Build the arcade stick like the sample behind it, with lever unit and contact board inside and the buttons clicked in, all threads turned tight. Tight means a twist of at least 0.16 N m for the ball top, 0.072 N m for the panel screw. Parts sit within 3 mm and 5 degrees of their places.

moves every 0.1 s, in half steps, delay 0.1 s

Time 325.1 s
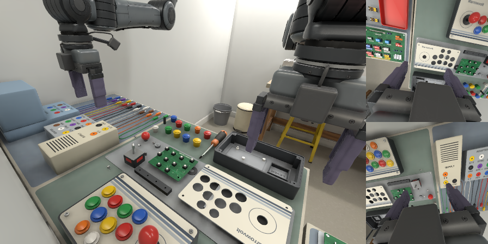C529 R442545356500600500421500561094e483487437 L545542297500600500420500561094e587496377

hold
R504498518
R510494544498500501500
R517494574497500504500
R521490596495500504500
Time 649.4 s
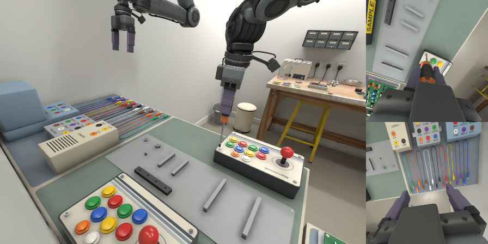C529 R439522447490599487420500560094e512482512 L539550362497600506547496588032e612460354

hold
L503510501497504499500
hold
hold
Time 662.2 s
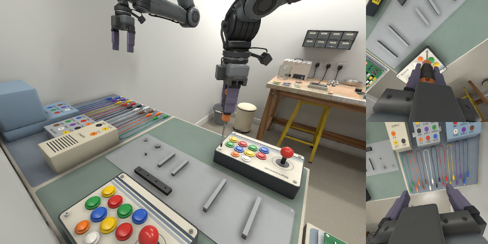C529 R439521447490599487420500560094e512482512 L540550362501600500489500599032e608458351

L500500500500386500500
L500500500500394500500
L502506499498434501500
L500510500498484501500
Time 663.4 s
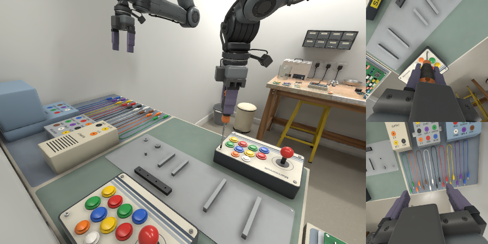C529 R439521447490599487420500560094e512482512 L539551362501600499516500599032e608458350

L502508504500568500500
L502508504500526500500
Le498496496
hold
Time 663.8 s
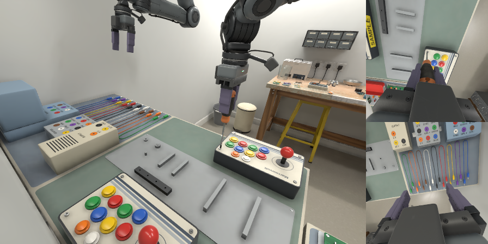C529 R439521447490599487420500560094e512482512 L539551362501600499563500578032e607456349

hold
L502506504502548499500
L501506502502598499500
L503504501502614499500
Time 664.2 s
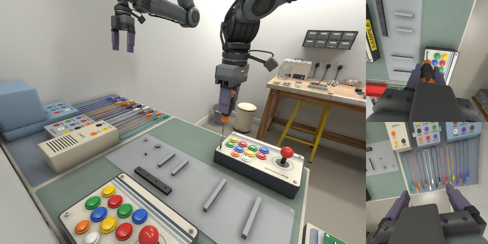C529 R439521447490599487420500560094e512482512 L539551362501600499573500568032e607455348

L504504503500616500500
L504504503500618500500
L503504501501618497500
L503506501501616497500e486482484
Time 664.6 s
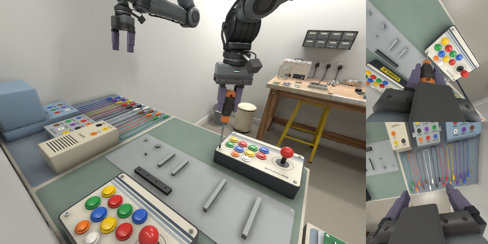C529 R439521447490599487420500560094e512482512 L539551362499600499599501488032e606452345

L504506503499616498500
L505506502500616500500
L504506500499618498500
L504506500499618498500
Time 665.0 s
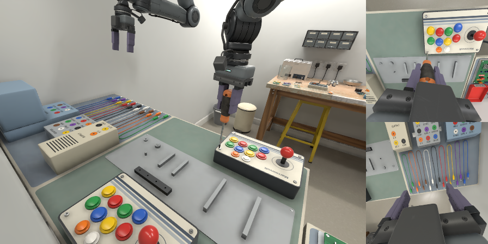C529 R439521447490599487420500560094e512482512 L539551362499600499556500417032e604448342

L504506500499618498500
L504506498499616498500
L504504498499608498500
L504498498499568498500e486486489
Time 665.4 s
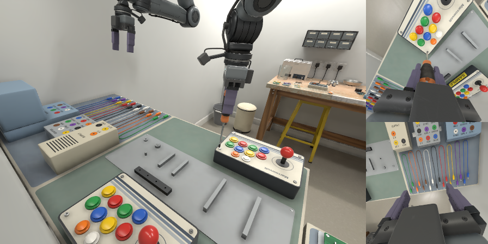C529 R439521447490599487420500560094e512482512 L539551362499600501472500404032e602444340

L502494499497518499500
L498492501500458500500
L501496502500410500500
L502500499500390500500
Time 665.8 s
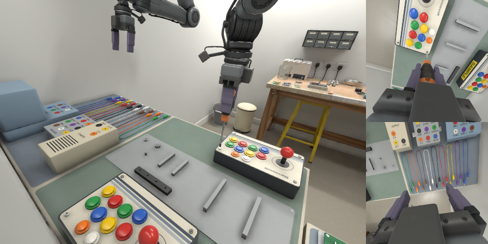C529 R439521447490599487420500560094e512482512 L540550362499600501458500409032e601443339

L500500500500386500500
L500500500500386500500
L500500500499386498500
L500500500499386498500
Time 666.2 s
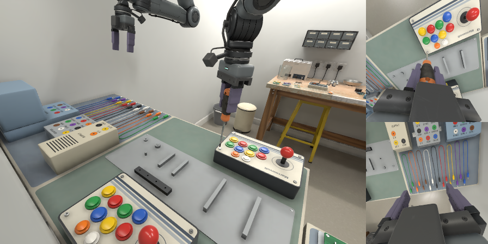C529 R439521447490599487420500560094e512482512 L540550362499600500541500409032e604447341

L498500501498386501500e504512509
L498500501498386501500
L499498498500386500500
L500500500500386500500
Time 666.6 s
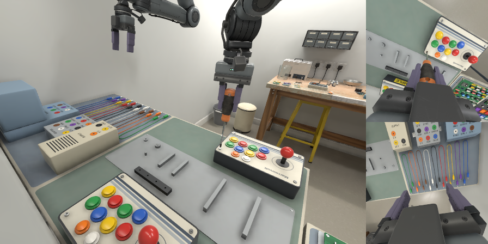C529 R439521447490599487420500560094e512482512 L540550362500600499596500472032e605450344

L500500500500386500500
L500500500500386500500
L499500498500384500500
L500500500500384500500e502512510
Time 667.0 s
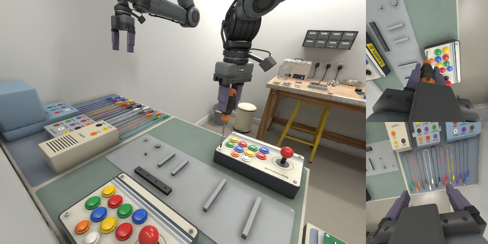C529 R439521447490599487420500560094e512482512 L540550362501600499583500555032e607453347

L500500500500386500500
L499500498499386498500
L502500499499386498500
L500500500500386500500
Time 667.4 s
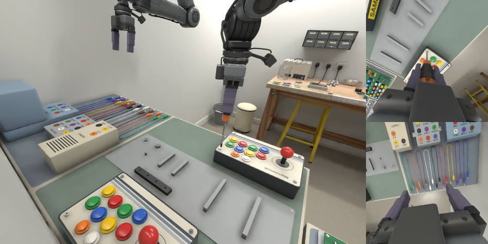C529 R439521447490599487420500560094e512482512 L540550362501600500511500599032e608457349

L500500500498386501500
L500500500498386501500
L500500500500394500500e507508510
L500498500500434500500
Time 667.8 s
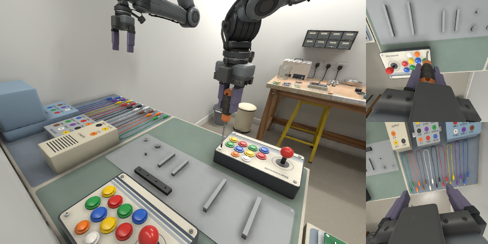C529 R439521447490599487420500560094e512482512 L540550362501600500431501572032e609460353

L500498500500476500500
hold
hold
L499506498500502500500
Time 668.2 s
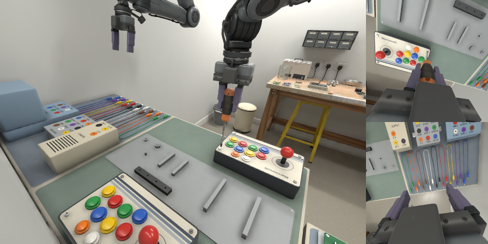C529 R439521447490599487420500560094e512482512 L540550362501600501413500549032e610460354

L497512499500512500500
L498510501501550502500
L501504502499588503500
L501504502499608503500
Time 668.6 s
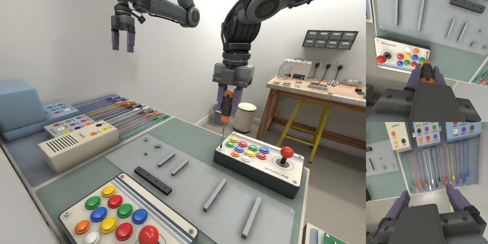C529 R439521447490599487420500560094e512482512 L539551362501600501422500563032e609460353

L500506500501614502500
L500506500500616500500
L501506502500616500500
L501506502501616502500e491482482
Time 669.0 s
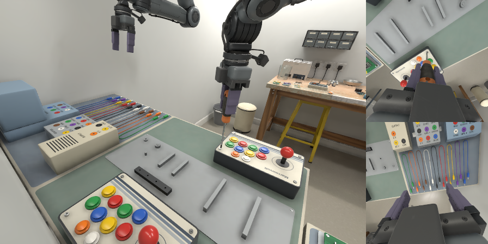C529 R439521447490599487420500560094e512482512 L540551362501600501494499600032e608457350

L500506500501616502500
L499506503499616503500
L499506503498616501500
L498506501498616501500
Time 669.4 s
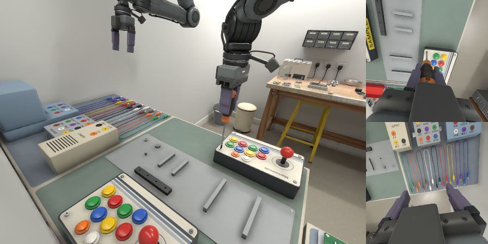C529 R439522447490599487420500560094e512482512 L540551362501600501573498569032e606454347

L498506501501616502500
L501506502501616502500
L499506503501614502500e493482486
L499506503501614502500
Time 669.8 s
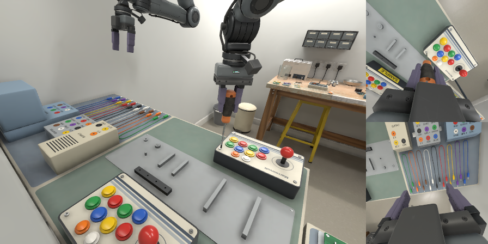C529 R439521447490599487420500560094e512482512 L540551362502600500599498488032e604451344

L499506503501616502500
L499506503503616501500
L501506502503616501500
L502506504503616501500
